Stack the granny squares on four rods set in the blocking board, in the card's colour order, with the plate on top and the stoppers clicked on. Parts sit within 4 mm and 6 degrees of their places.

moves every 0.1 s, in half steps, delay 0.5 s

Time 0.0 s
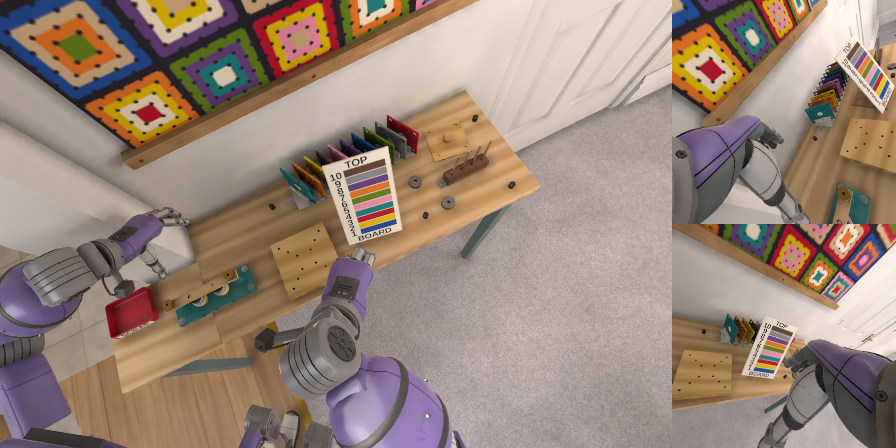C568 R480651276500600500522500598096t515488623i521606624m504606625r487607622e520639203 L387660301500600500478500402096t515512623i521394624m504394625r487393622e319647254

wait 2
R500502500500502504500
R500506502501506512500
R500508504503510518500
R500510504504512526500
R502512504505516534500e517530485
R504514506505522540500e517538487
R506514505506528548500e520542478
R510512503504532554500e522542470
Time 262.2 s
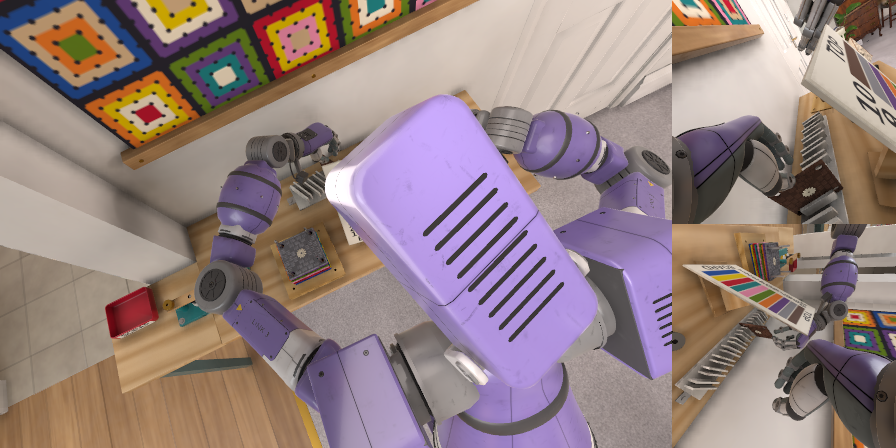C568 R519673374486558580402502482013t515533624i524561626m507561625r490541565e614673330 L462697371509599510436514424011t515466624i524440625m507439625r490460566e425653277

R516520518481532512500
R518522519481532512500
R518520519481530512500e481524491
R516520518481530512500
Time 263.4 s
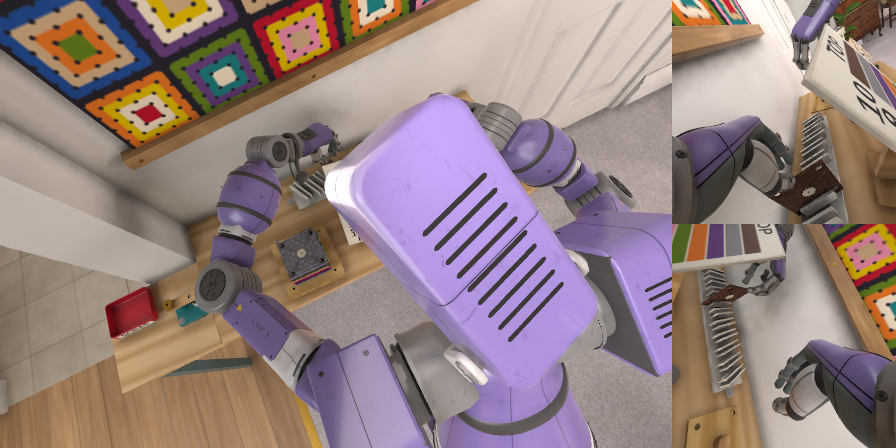C568 R531688385511588545419482556013t515533624i524561626m507561625r490541565e605686324 L462697371509599510436514424011t515466624i524440625m507439625r490460566e425653277

R520522519482532513500
R519522521482532513500
R520522519481532512500
R520522519481530512500
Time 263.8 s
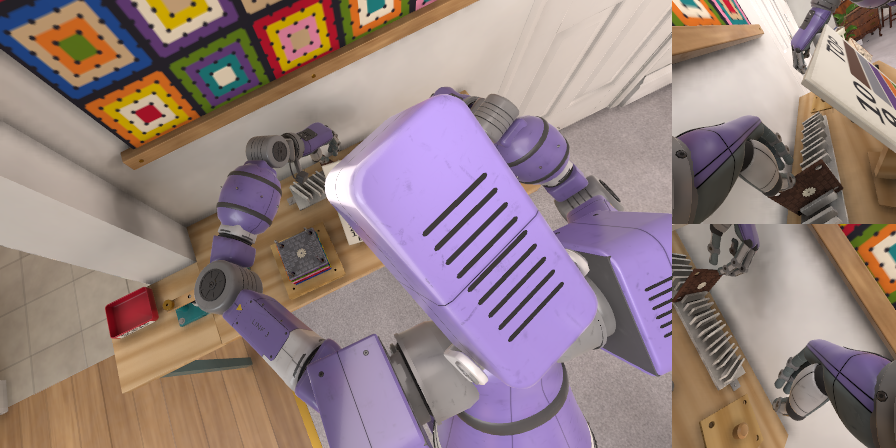C568 R535692388512594531434484573013t515533624i524561626m507561625r490541565e601689324 L462697371509599510436514424011t515466624i524440625m507439625r490460566e425653277

R519520518483528512500
R516518515485526510500
R510514512488520507500
R509510508492512506500
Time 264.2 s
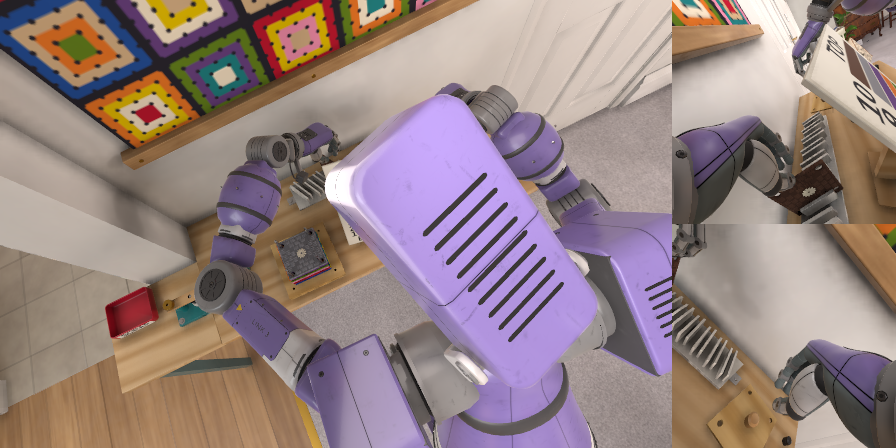C568 R539697391508599515454491588013t515533624i524561626m507561625r490541565e597691324 L462697371509599510436514424011t515466624i524440625m507439625r490460566e425653277

R506504505497508503500
hold
R500500500500500500500
hold
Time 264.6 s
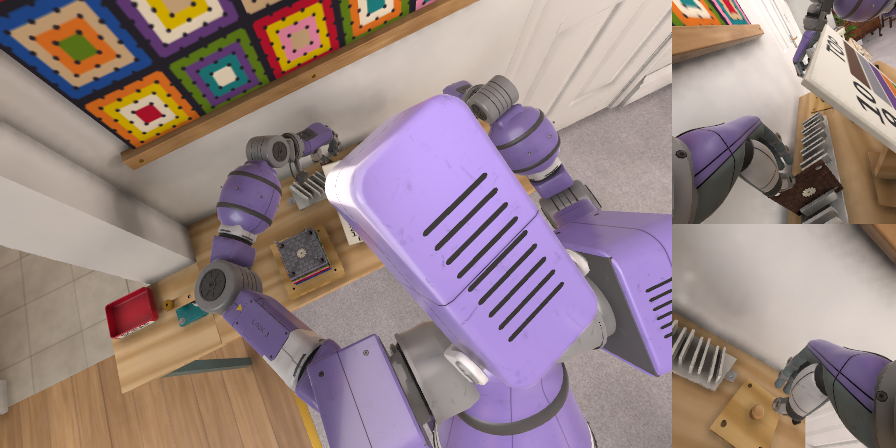C568 R542701394501600502472499596013t515533624i524561626m507561625r490541565e594692324 L462697371509599510436514424011t515466624i524440625m507439625r490460566e425653277

R500500500
L500508500
L499520499
L497530497
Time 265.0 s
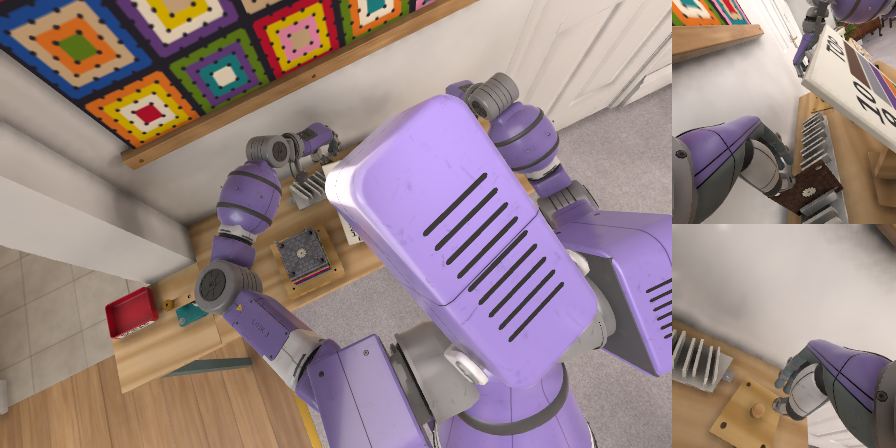C568 R543702394500600500475500597013t515533624i524561626m507561625r490541565e593692324 L462697371509599510436514424011t515466624i524440625m507439625r490460566e425653277

L497532497
L499524499
L500512500
hold
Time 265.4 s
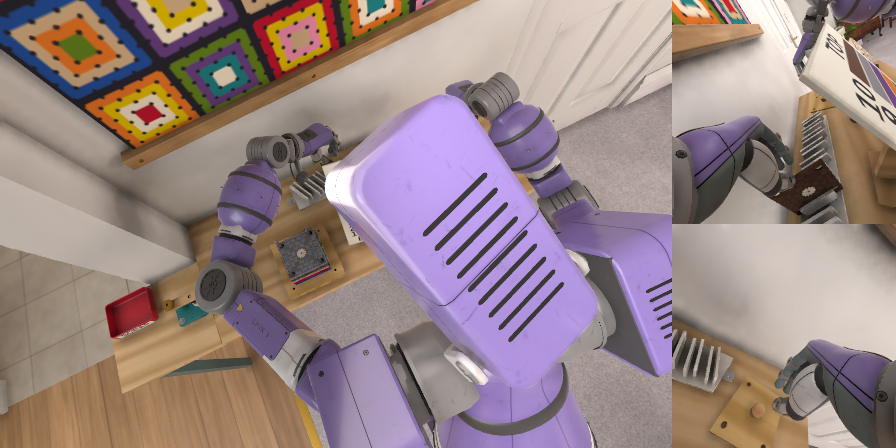C568 R543702394500600500475500597013t515533624i524561626m507561625r490541565e593692324 L462699371509599510436514424011t515466624i524440625m507439625r490460566e425654277

L500500500
hold
hold
hold
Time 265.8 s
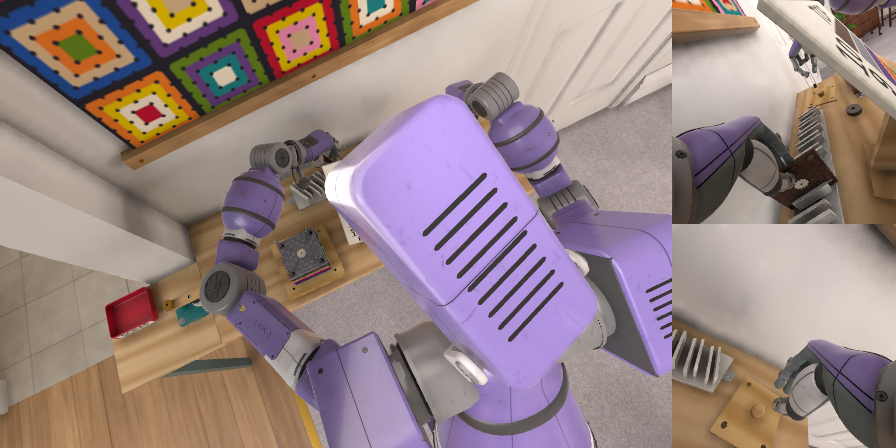C568 R543702394500600500475500597013t515533624i524561626m507561625r490541565e593692324 L461704370509599510436514424011t515466624i524440625m507439625r490460566e425656277

hold
Lt500496500i500502501m500504500
Lt500495500i500504500m500505500
Li500505500m500505500
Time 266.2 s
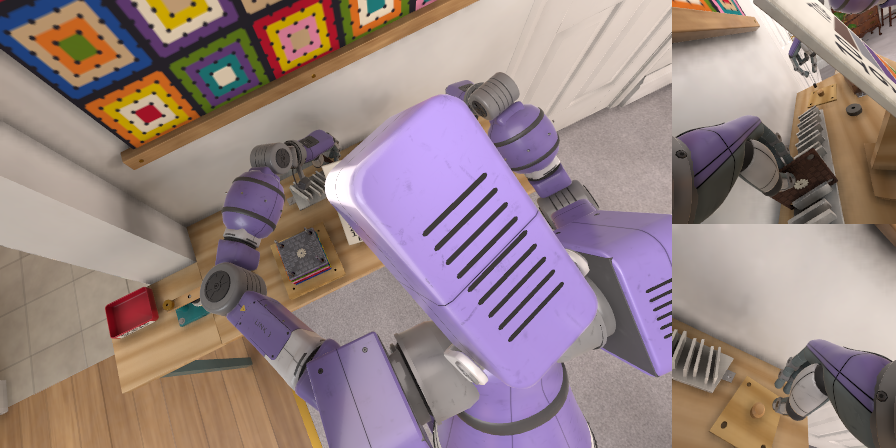C568 R543702394500600500475500597013t515533624i524561626m507561625r490541565e593692324 L462704370509599510436514424011t515466624i524440625m507439625r490460566e425656277

Lt500496500i500506500m500506500
Lt500497499i499501500m500502499
Lt501491496i499503498m499503497r500500498
Lt502485494i498505497m499505496r500500497
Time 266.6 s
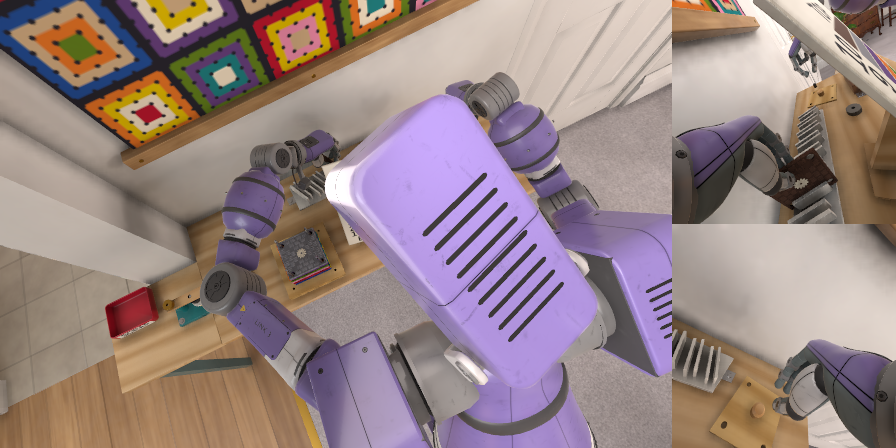C568 R543702394500600500475500597013t515533624i524561626m507561625r490541565e593692324 L461704370509599510436514424005t515463624i524443625m507443626r490460566e425656277

hold
L500494500r500500497
L500478500t501487496i499506498r500500497
L500456500
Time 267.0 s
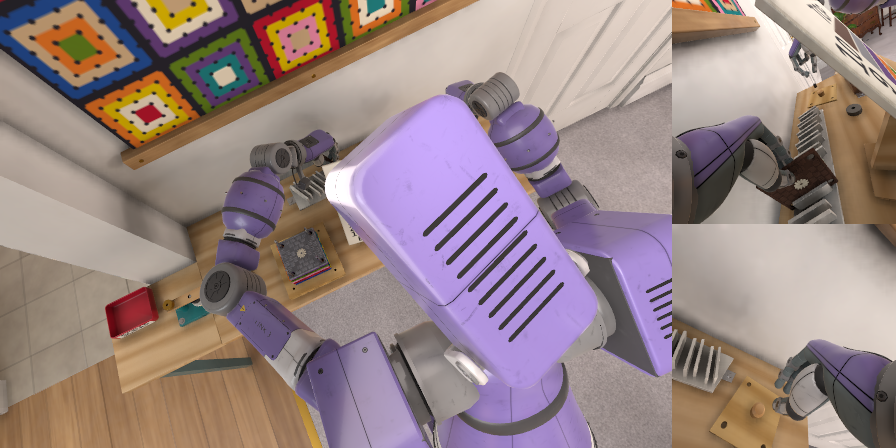C568 R543702394500600500475500597013t515533624i524561626m507561625r490541565e593692324 L461704370509599510436514424003t515462624i524444625m506444625r490460565e425656277

L500432500r500500497
L499424499499498499500e490460502
L493436493493490493500
L484458488485484489500r500499498
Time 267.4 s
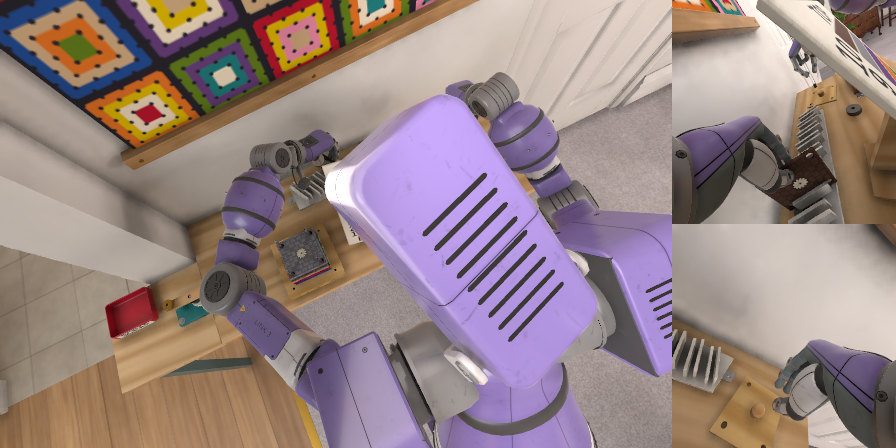C568 R543702394500600500475500597013t515533624i524561626m507561625r490541565e593692324 L461702370509599510436514424002t515461624i523444625m506444625r490460562e425655277

L475474482480478484500
L471484481480476481500
L471488478478474479500r500499499
L471492478478474482500
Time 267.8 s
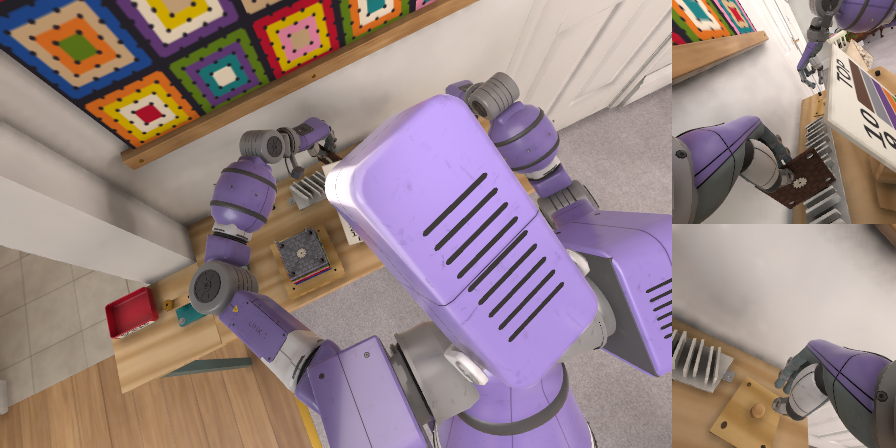C568 R543702394500600500475500597013t515533624i524561626m507561625r490541565e593691324 L461688370511599509439513422002t515461624i524444625m506444625r490460559e423648277

L472492480478476482500
L472494480478476482500r500499499
L474494478478474482500
L474496478478474482500
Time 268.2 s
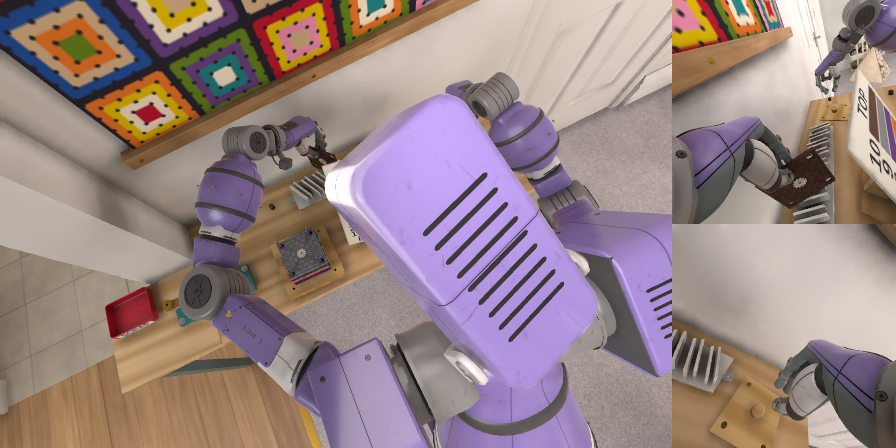C568 R543702394500600500475500597013t515533624i524561626m507561625r490541565e593692324 L456683365523597497455508411002t515461624i524444625m506444625r490458557e421646274

L471496478478476482500
L471496478478476482500
L470494477477474481500e489490479
L472494477477474481500e491492478
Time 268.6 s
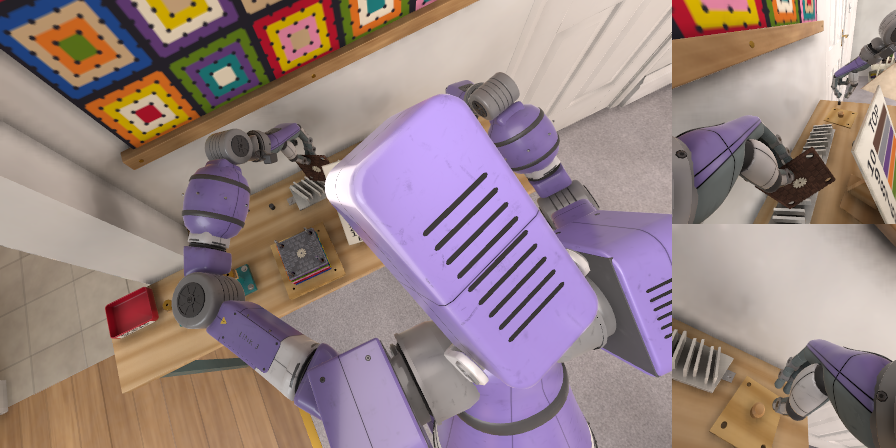C568 R543702394500600500475500597013t515533624i524561626m507561625r490541565e593692324 L450682360539591486475496403002t515461624i524444625m506444625r490457556e419645270

L472494477478474482500e491492478
L471496475478472482500
L472496474477474481500
L474496473478474479500
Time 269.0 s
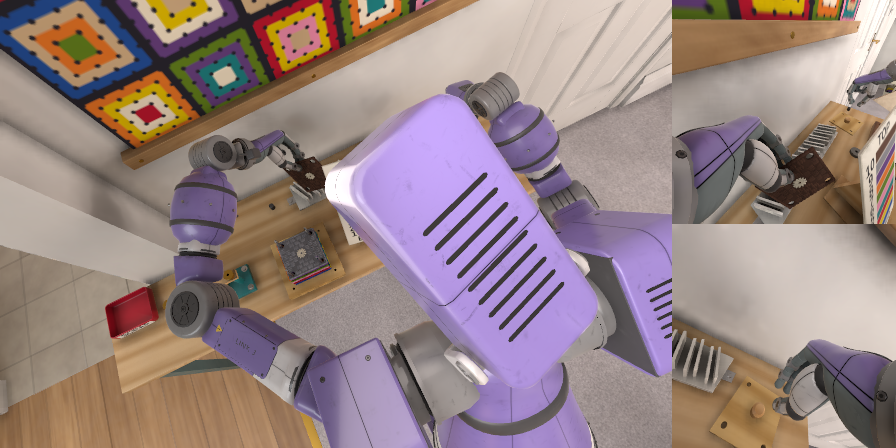C568 R543702394500600500475500597013t515533624i524561626m507561625r490541565e593692324 L445680355552583481490484402002t515461624i524444625m506444625r490457556e417644267

L474494473480474481500
L475494471478476482500
L481494471478478482500
L483494468478478482500
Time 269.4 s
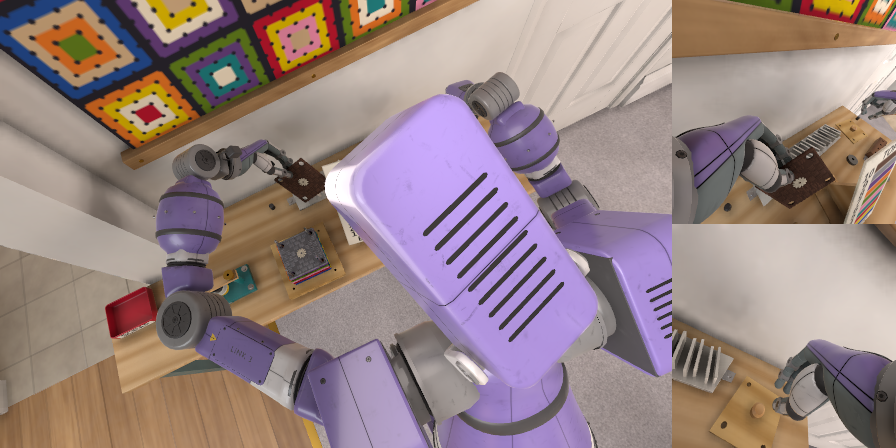C568 R543702394500600500475500597013t515533624i524561626m507561625r490541565e593692324 L440679350567572480505469405002t515461624i524444625m506444625r490457556e415643262

L486494465478478482500
L487498461477476481500
L492502459475476480500
L493504458474476481500
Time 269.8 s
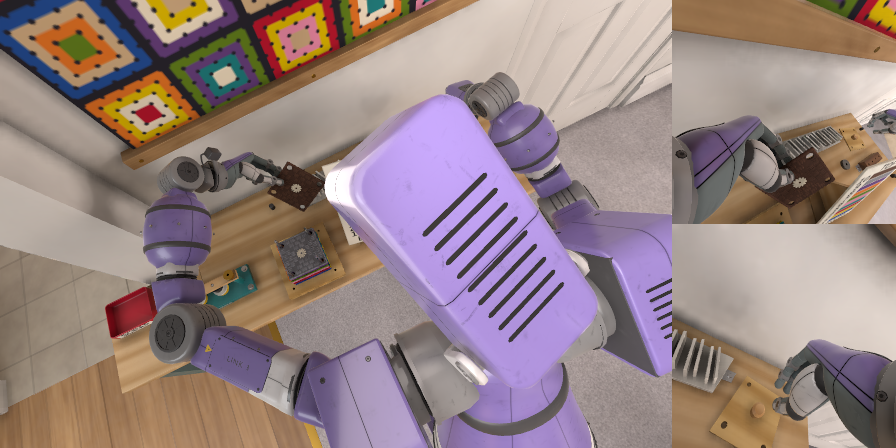C568 R543702394500600500475500597013t515533624i524561626m507561625r490541565e593692324 L435677344579559483517453414002t515461624i524444625m506444625r490457556e413643257

L496508458475476482500
L497512456475476482500i498507497m500505498
L499514458475476482500
L499514458474476484500
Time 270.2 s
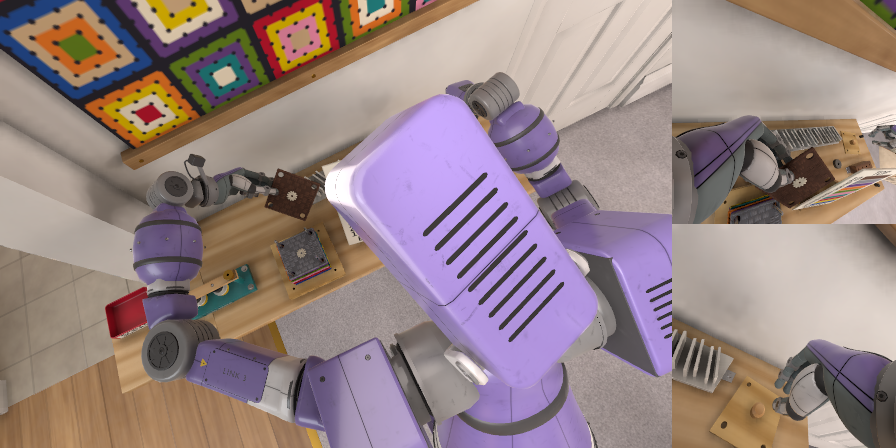C568 R543702394500600500475500597013t515533624i524561626m507561625r490541565e593692324 L433676335590543490523434428002t515461624i524444625m506444625r490457556e411643249

L499514458474474484500
L499514458474476484500
L499514458474476484500
L499514458477476484500
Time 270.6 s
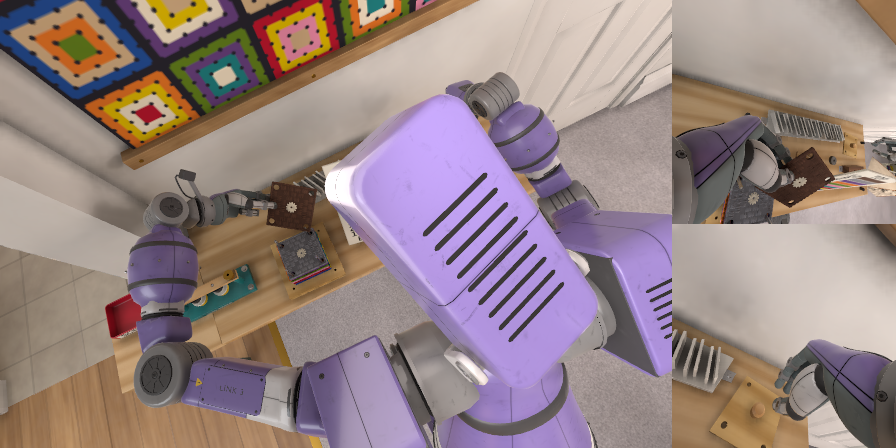C568 R543702394500600500475500597013t515533624i524561626m507561625r490541565e593692324 L433678327595531499526421444002t515461624i523444625m507444625r490457556e410643240

L499512458475474482500
L499512458474476484500
L499512458474476484500
L500516459474476484500
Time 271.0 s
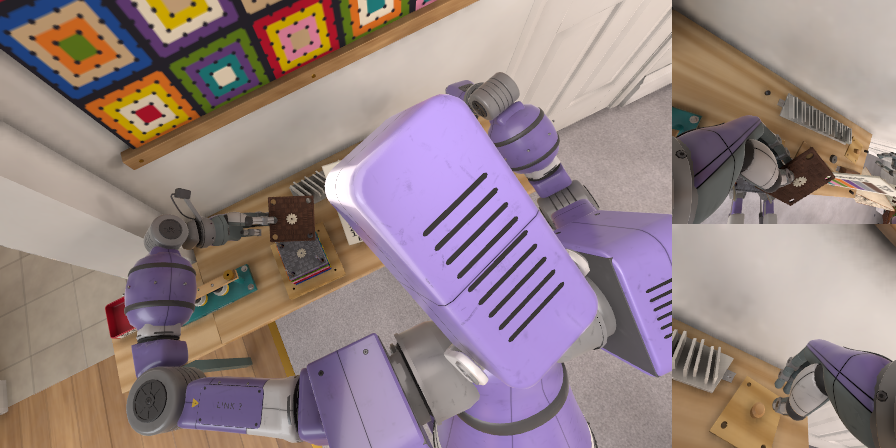C568 R543702394500600500475500597013t515533624i524561626m507561625r490541565e593692324 L432680319597521512524409465002t515461624i523444625m507444625r490457556e410642231

L500522462475478485500
L500530467480482487500
L499536480488488492500
L498536490494494497500
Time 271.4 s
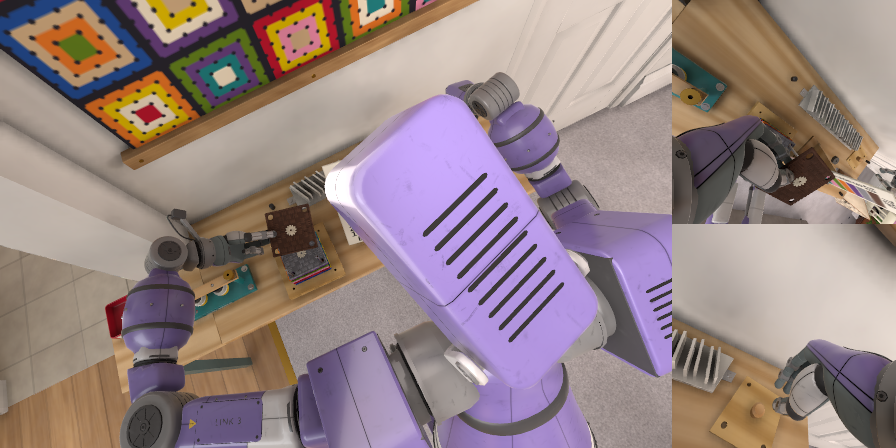C568 R543702394500600500475500597013t515533624i524561626m507561625r490541565e593692324 L432683310595513527517402487002t515461624i523444625m507444625r490457556e411640221

L500522497
hold
L500500500
hold
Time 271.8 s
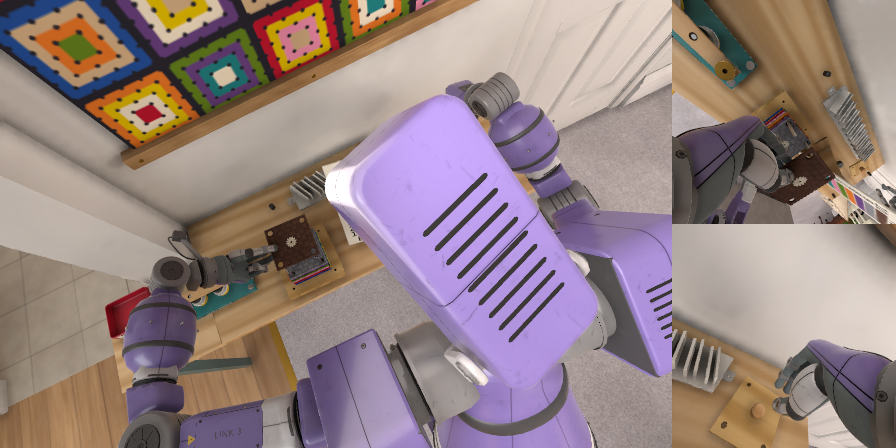C568 R543702394500600500475500597013t515533624i524561626m507561625r490541565e593692324 L432689304592509539508400503002t515461624i523444625m507444625r490457556e412639216

hold
L499514501500500497500
L497526500
L497530500
L499526501t500487495i500506498
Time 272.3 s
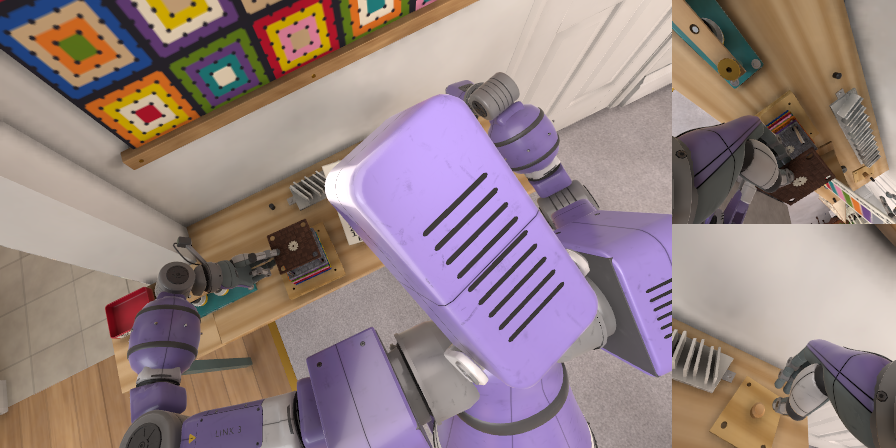C568 R543702394500600500475500597013t515533624i524561626m507561625r490541565e593692324 L432691304592509539508400504002t515461624i523444625m507444625r490457556e412640216

L501520501499498504500
L501516501497498509500
L503510500493500516500
L504504501489500523500
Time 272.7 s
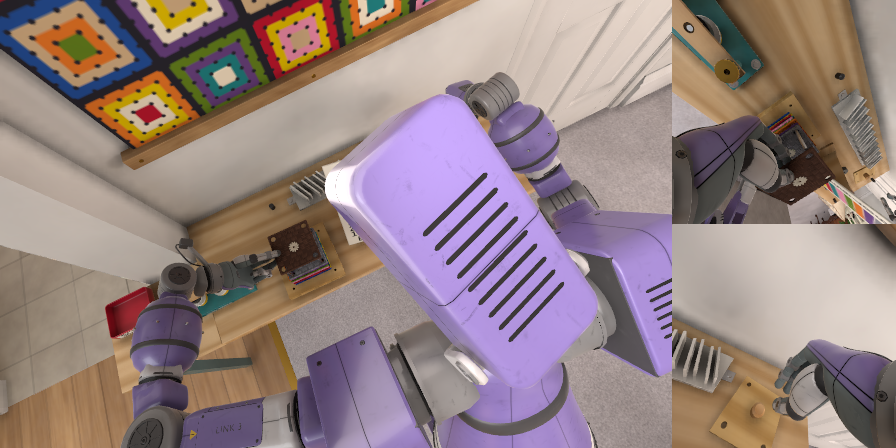C568 R543702394500600500475500597013t515533624i524561626m507561625r490541565e593692324 L431696304592508539507400503002t515461624i523444625m507444625r490457556e412641218

L503500503491500524500
L503500503492500520500
L504500501493500513500
L503500500495500509500
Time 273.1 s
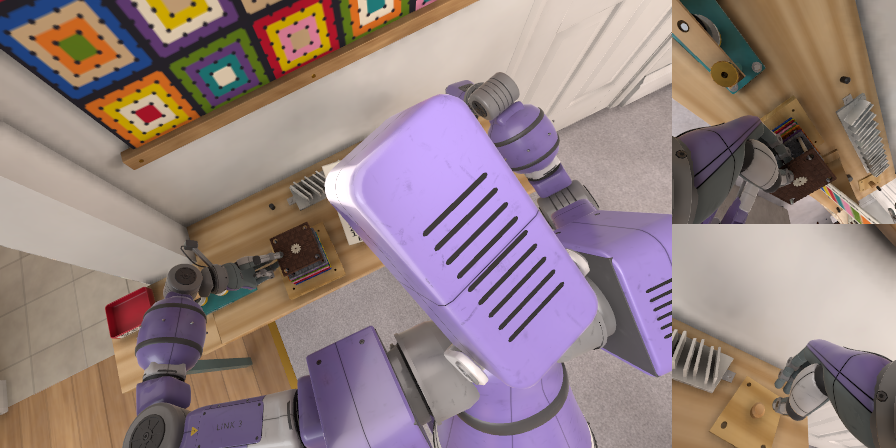C568 R543702394500600500475500597013t515533624i524561626m507561625r490541565e593692324 L432700304591514539513401506002t514461624i524444625m507444625r490457556e412642218

hold
hold
hold
hold
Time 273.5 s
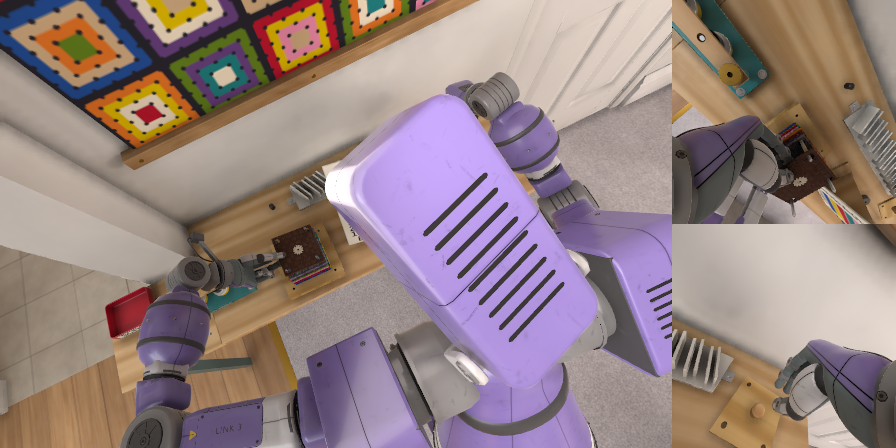C568 R543702394500600500475500597013t515533624i524561626m507561625r490541565e593692324 L432700305588530538527405512002t514461624i524444625m507443625r490457556e412640218

Lt502488495m499507497
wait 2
Lt501493498i499503499m500503499
Lt500499500i500499500m501500500
Lt500501500m500499500
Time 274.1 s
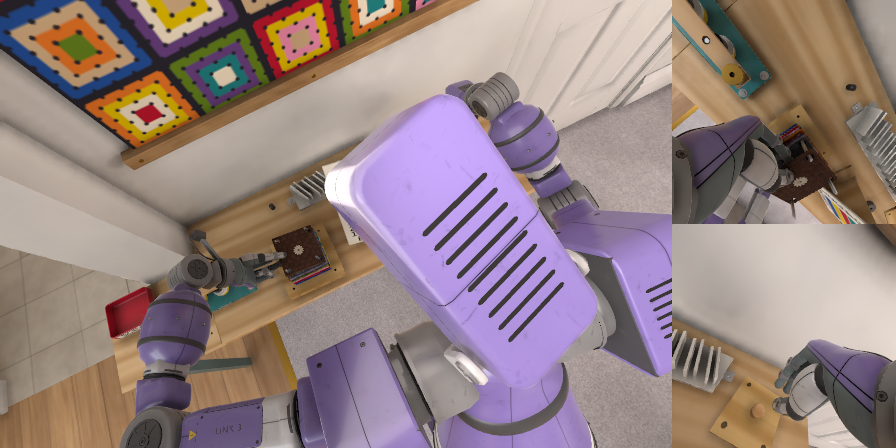C568 R543702394500600500475500597013t515533624i524561626m507561625r490541565e593692324 L432700304587532538529405513002t514461624i524444625m507444625r490457556e412640218

Lt500501500i500498500m500498500
Lt500502500i500498500m500497500
Li500498500
hold
hold
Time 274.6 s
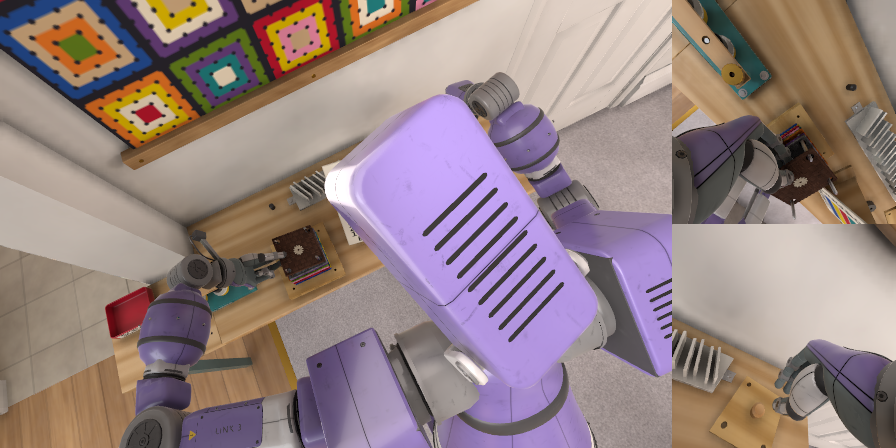C568 R543702394500600500475500597013t515533624i524561626m507561625r490541565e593692324 L432700304587532538529405513004t515463624i524443625m507443625r490457556e412640218

hold
hold
R500514500t500495500i500505500m500505500 L489500495
R500532500t500489500i500511500m500511500 L478498491
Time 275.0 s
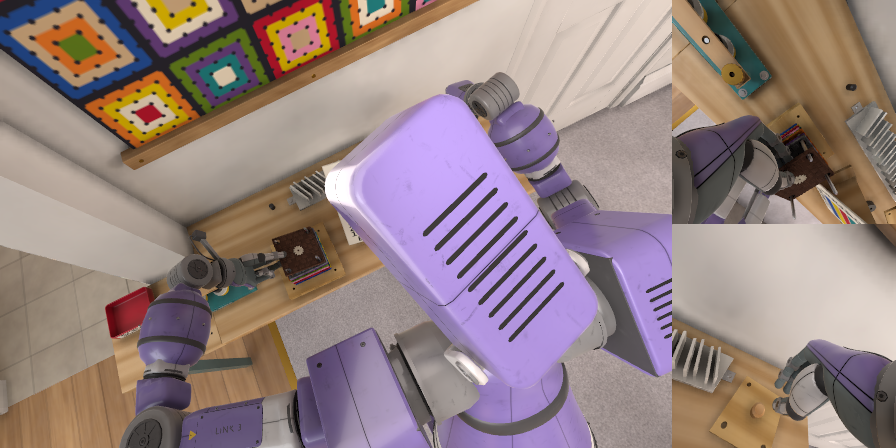C568 R543702394500600500475500597013t515533624i524561626m507561625r490541565e593692324 L433700304587532538529405513009t515465624i524441625m507440625r490457556e412640218

R500550500t500487500i500513500m500512500 L478498491
R500560500 L483500492
R500552500i500504500 L484498493
R500540500 L483494495501502501500
R500520500 L479480496502506507500t500501500r500501502
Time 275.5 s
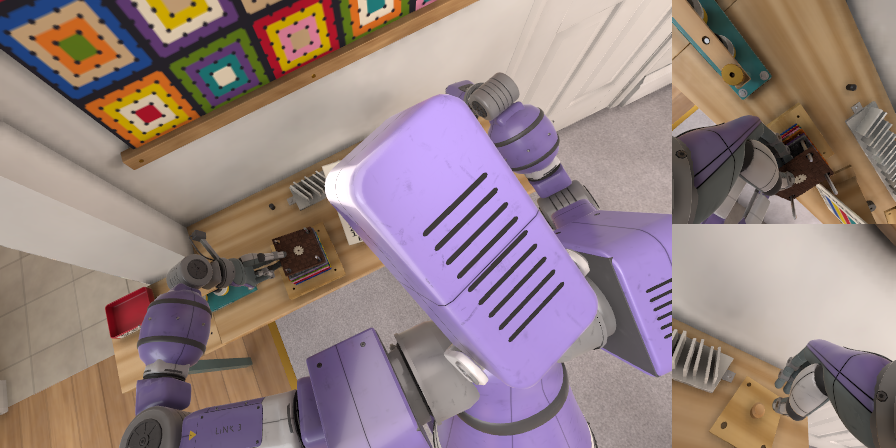C568 R543704394500600500475500597018t515531624i524563626m507564625r490541565e594693323 L431700304587532538529405513009t514465624i524441625m507440625r490457556e412640217

L474468498505510513500r500501505
L480462503508514515500i500499500r500501505
L488464510508516518500t500501500r500501505
L492462514508520521500r500501505
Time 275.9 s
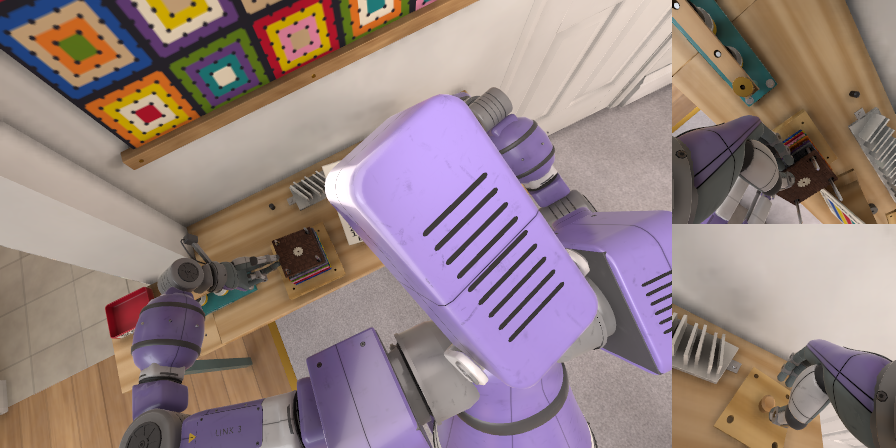C568 R543715394500600500475500597040t515520624i524574626m507574625r490541565e595696318 L427700302587532537529405513009t515465624i524441625m507440625r490457556e412640217

L494458519509522522500r500501504e495488514
L495454520512524525500r500501503
L496452521512524528500i499500500
L498456520511524527500
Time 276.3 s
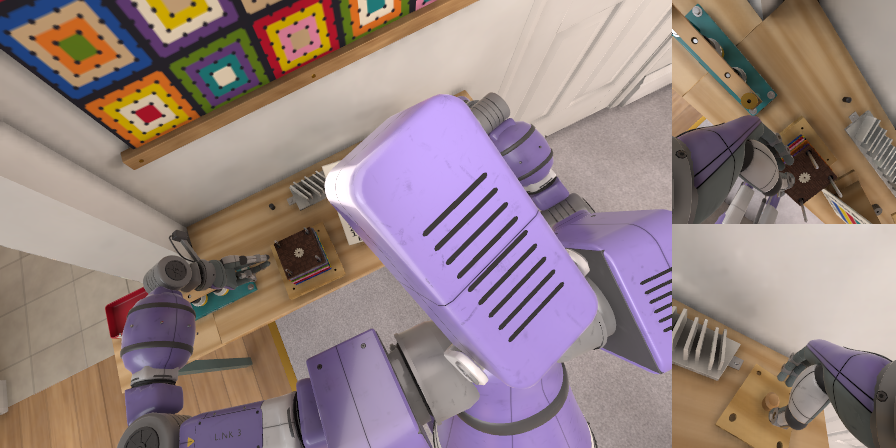C568 R543716394500600500475500597040t515519624i524574626m507574625r490541565e595696318 L422693302586540531540409505011t514466624i524440625m507440625r490458561e412638217

L498454523511526527500
L499454521511526527500
L498456520512524525500
L498456520512524525500
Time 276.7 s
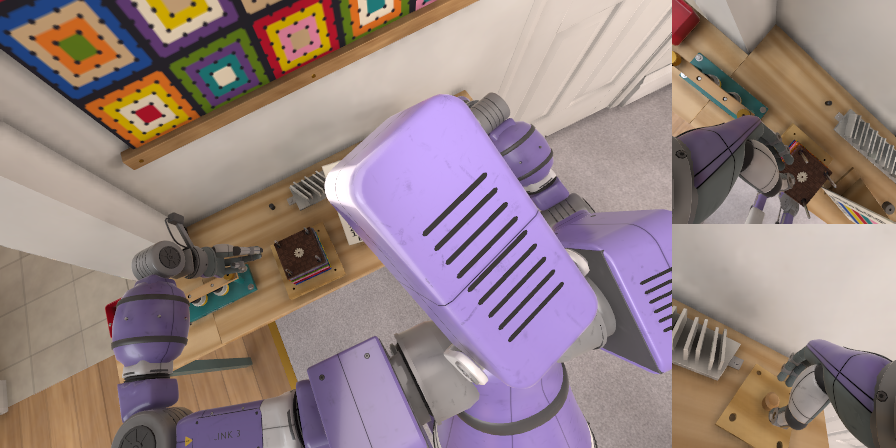C568 R543716394500600500475500597040t515519624i524574626m507574625r490541565e595696318 L421685305583551521554416492011t514466624i524440625m507440625r490460565e411636219

L499456521512524525500
L501456520511524527500
L499456518511524527500
L499456518509524525500
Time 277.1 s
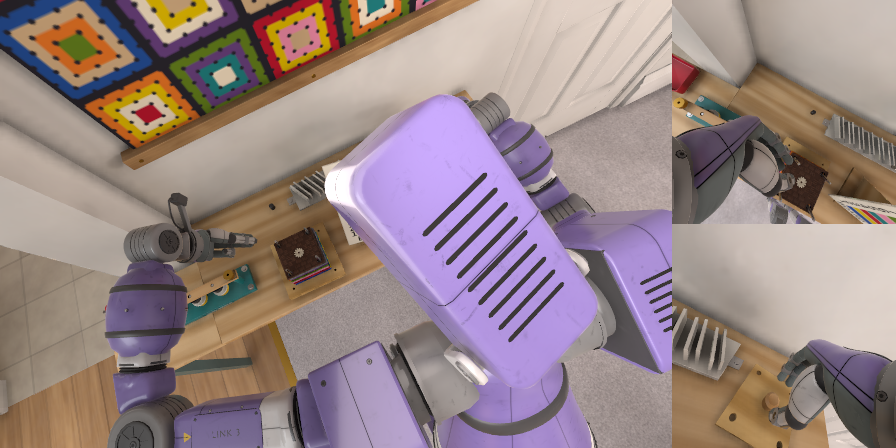C568 R543716394500600500475500597040t515519624i524574626m507574625r490541565e595696318 L420676310574566511566430475011t514466624i523440625m507440625r490460566e410635223

L498456520512524525500
L501456520512526525500
L501456520511526527500
L499458518511524527500e499484513
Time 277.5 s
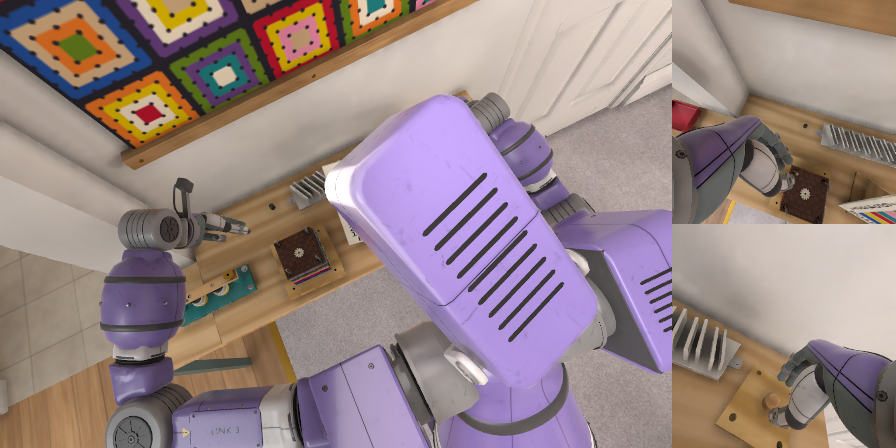C568 R543716394500600500475500597040t515519624i524574626m507574625r490541565e595696318 L420667313562579505572446457011t514466624i523440625m507440625r490460566e410633227

L499456518511524527500
L501456517512524525500
L501458517512524525500
L499458518512524525500
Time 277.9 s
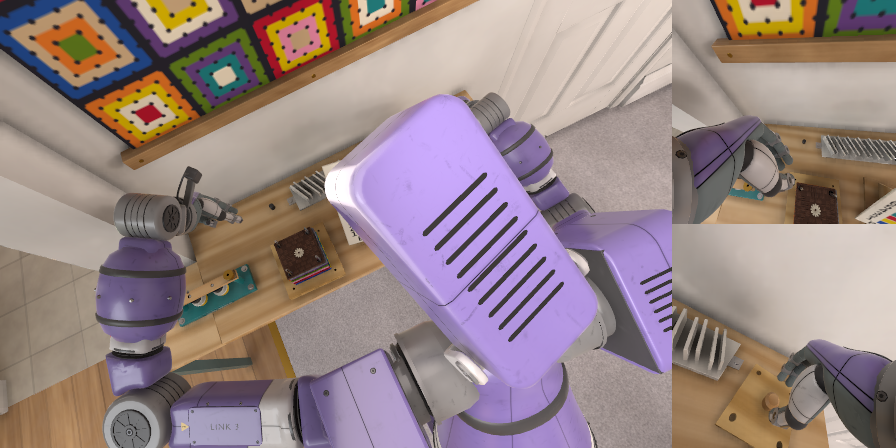C568 R543716394500600500475500597040t515519624i524574626m507574625r490541565e595696318 L419658317546589502571464440011t514466624i523440625m507440625r490460566e410631230

L499460516511522524500
L499462516511522524500
L500464514509522522500
L500464514509522522500
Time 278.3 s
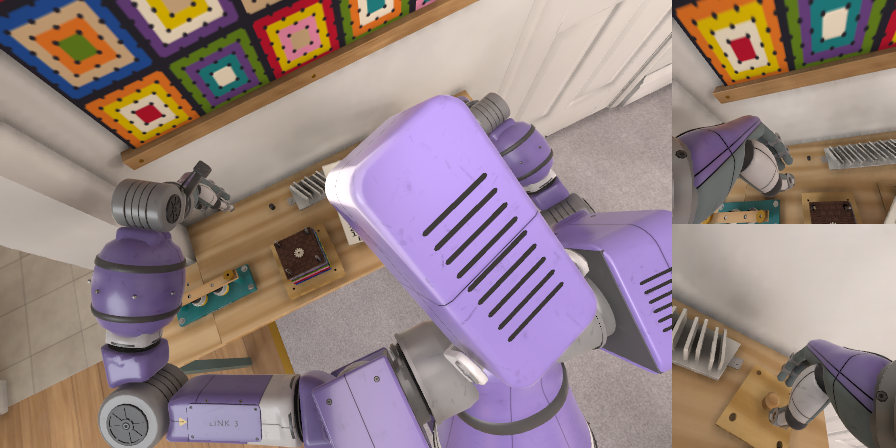C568 R543716394500600500475500597040t515519624i524574626m507574625r490541565e595696318 L418649321528596503564483425011t514466624i523440625m507440625r490460566e410628233

L499466516509520522500
L499468513509518520500
L500472511508516518500
L500480508506512514500
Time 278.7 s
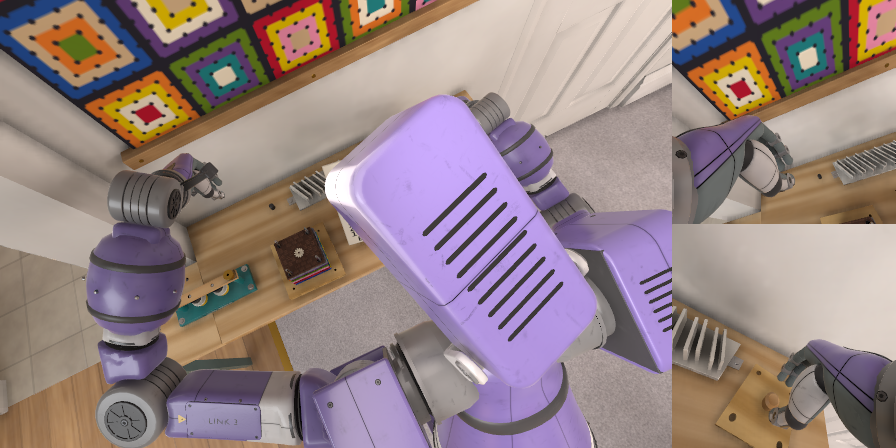C568 R543716394500600500475500597040t515519624i524574626m507574625r490541565e595696318 L417639325510599508550502414011t514466624i523440625m507440625r490460566e410627235

L500486506505508510500
hold
hold
hold
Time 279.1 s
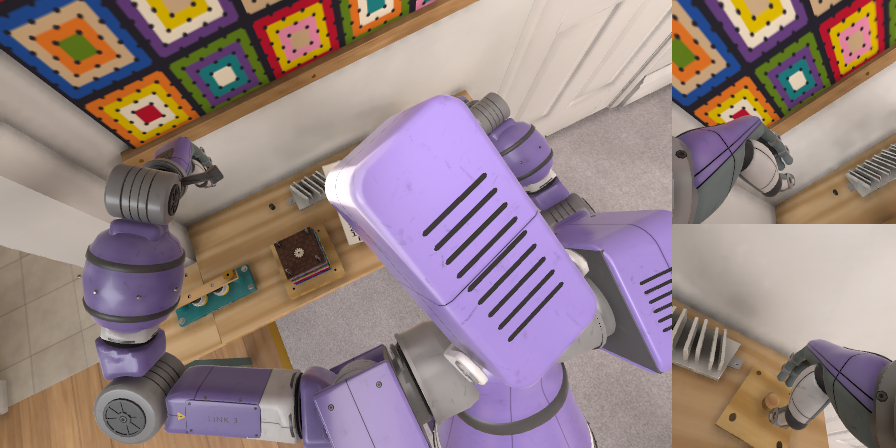C568 R543716394500600500475500597040t515519624i524574626m507574625r490541565e595696318 L416633328498599513538513409011t514466624i523440625m507440625r490460566e410626236

R500512500
R500524500
R500530500
R500530500
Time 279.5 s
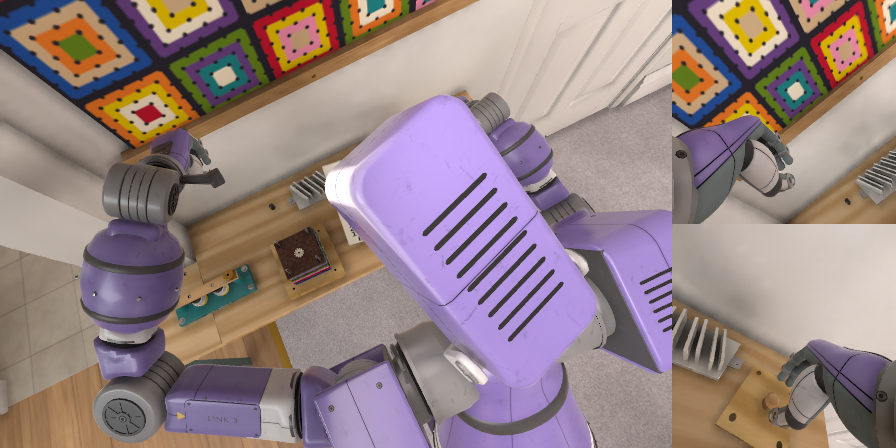C568 R543716394500600500475500597040t515519624i524574626m507574625r490541565e595696318 L416631329492598516533517407011t514466624i523440625m507440625r490460566e410625236

R500528500
R499526499
R499516499 L499500501500502500500
hold
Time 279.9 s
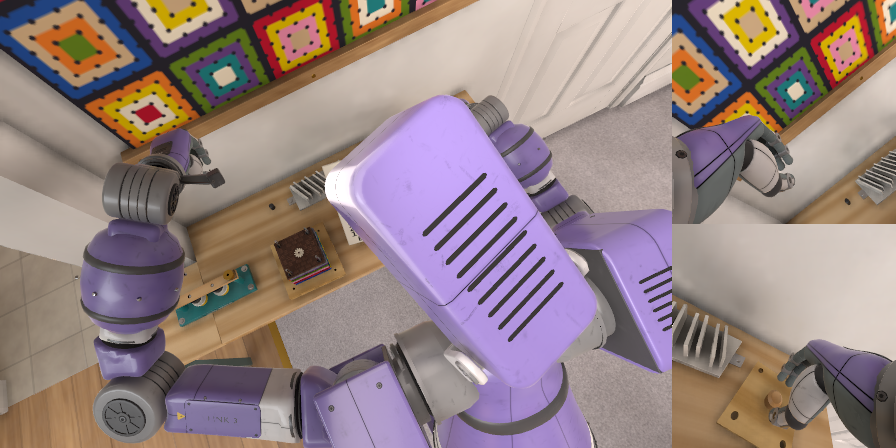C568 R543720394500600500475500597040t515519624i524574626m507574625r490541565e595697317 L416631329493598516533517407011t514466624i523440625m507440625r490460566e410625236

L500500500
R500500500
Rt500504500i500496500m500497500
Rt500506500i500494500m500495500
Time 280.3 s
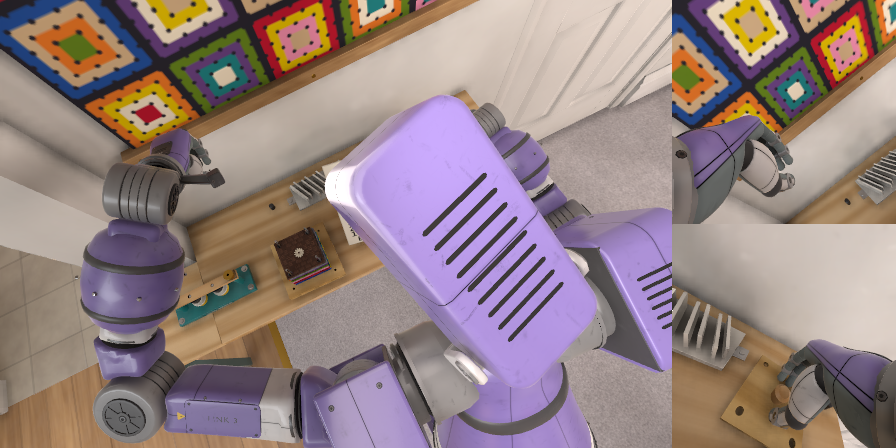C568 R542725394500600500475500597040t515519624i524574626m507574625r490541565e595698315 L416631329493598516532517407011t514466624i523440625m507440625r490460566e410625236

Rt500506500i500494500m500495500
Rt500505500i500494500m500495500
Rt500505500i500494500m500495500
Rt500504500i500494500m500495500
Rt500505500i500494500m500494500
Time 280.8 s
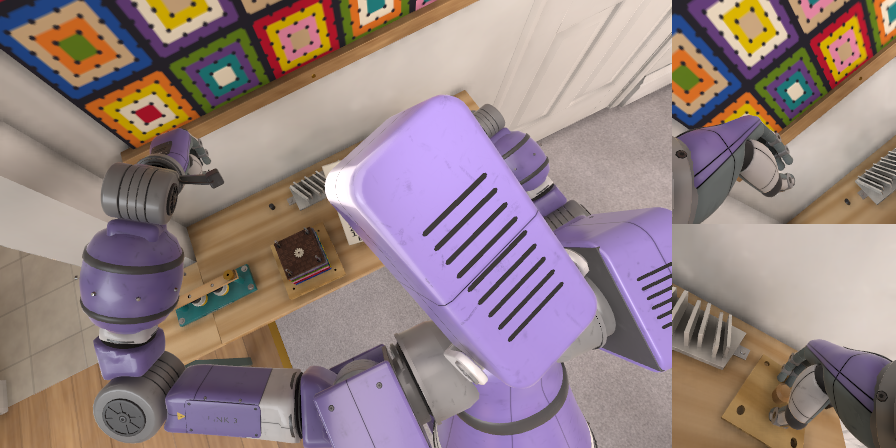C568 R542725394500600500475500597034t515522624i524571626m507571625r490541565e595698315 L416631329493598516532517407011t514466624i523440625m507440625r490460566e410625236

Rt500505500i500498500m500494500
Rt500501499i499497499m500499499
Rt501506498i499496498m499498498
Rt501510497i499494498m499497498r500500497
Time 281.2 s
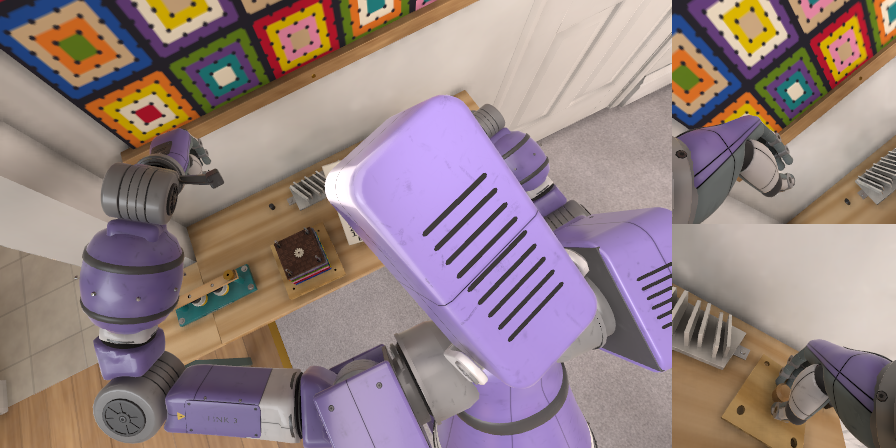C568 R542725394500600500475500597021t515528625i524564626m507565625r490541565e595698315 L416631329493598516532517407011t514466624i523440625m507440625r490460566e410625236

hold
R500496500r500500497
R500482500r500500497
R499462499500498500500
R488438489500490500500r500500497
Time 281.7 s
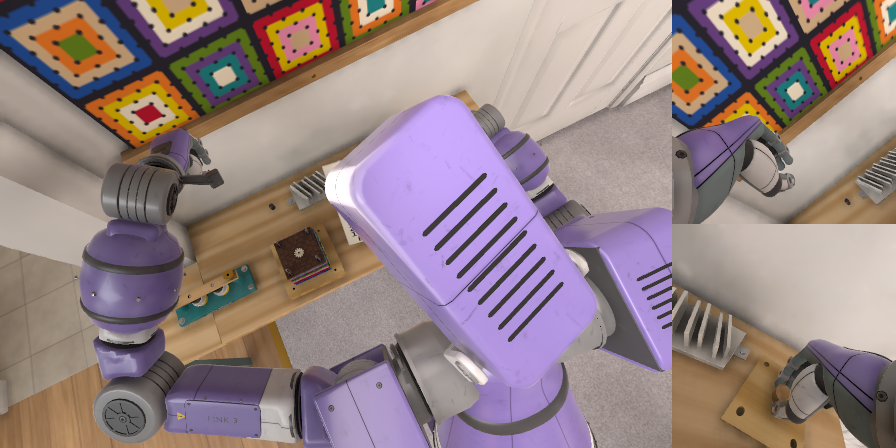C568 R542725394500600500475500597018t515529624i524562625m506562625r490541565e595698315 L416631329493598516532517407011t514466624i523440625m507440625r490460566e410625236

R475418480499482501500
R465408470500476503500r500501497
R459410465500472503500
R456410459500468503500
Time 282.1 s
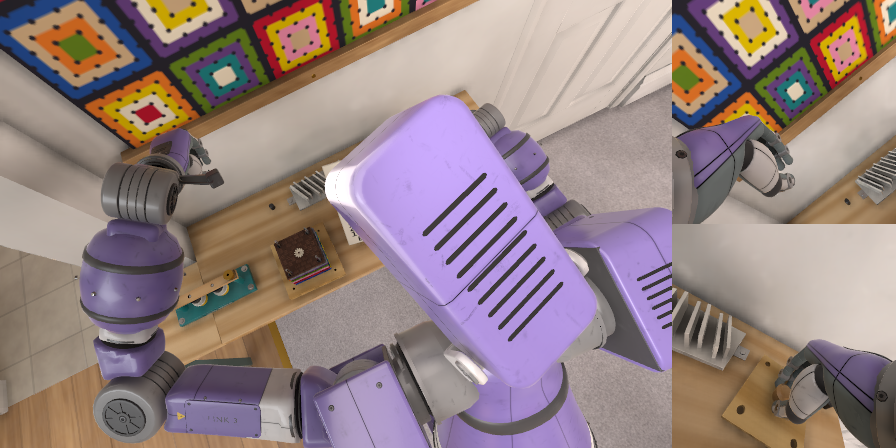C568 R542723394500600500475500597018t515529624i524561625m506562625r490541561e595697316 L416631329493598516532517407011t514466624i523440625m507440625r490460566e410625236

R455412458499466504500r500501498
R452408458500466506500
R452408461500466506500
R453410459500466503500e478452547
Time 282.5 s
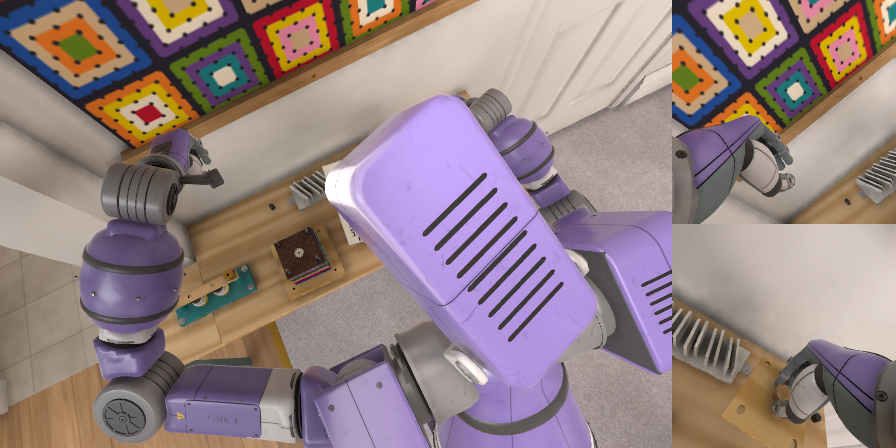C568 R537706389498600501462499592018t515529624i524561625m506562625r490541558e593693322 L416631329493598516532517407011t514466624i523440625m507440625r490460566e410625236

R452410458500466503500e495434555
R452414458500468503500e505424556
R450416454499468504500e505418554
R443426447499466504500e499420545
